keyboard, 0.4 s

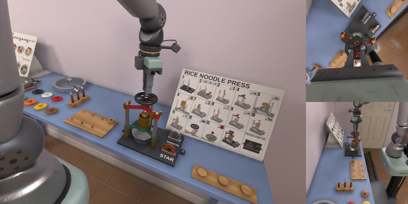R 1 241 491, 0 100 0, 38 0 -93, 19. Base. Camera 490, 5 51 86, 100 -9 0

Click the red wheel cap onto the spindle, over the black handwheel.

> a1 f6 x19
